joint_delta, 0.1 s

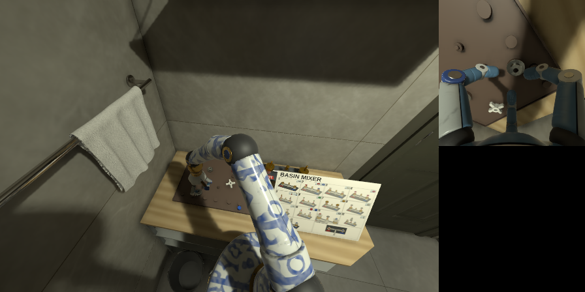R joints -30 55 19 88 -23 41 -48, 439 357 53, -1 0 -100, -31 95 0, 46, tips 0 -33 138, 26 15 133, -26 15 132. Torso joints 526. Base. Camera 20 166 833, 70 13 -71, 18 -98 0

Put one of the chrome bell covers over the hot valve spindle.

R503503506504493495481502t500500495i502501500m498501500 B500500500
